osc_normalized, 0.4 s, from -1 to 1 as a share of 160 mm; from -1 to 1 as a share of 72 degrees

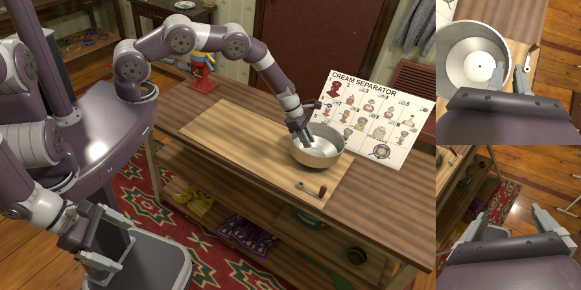R 269 -252 309, 64 24 -73, 35 -94 0, 94. L 607 420 170, 58 -11 -81, -19 -98 0, 24. Base. Camera 591 -501 933, -26 69 -68, 93 36 1

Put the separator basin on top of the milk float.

[-0.003, 0.000, 0.001, 0.000, 0.000, 0.000, -1.00, 0.062, -0.043, -0.061, 0.003, 0.001, -0.010, 0.50, 0.000, 0.000, 0.000]
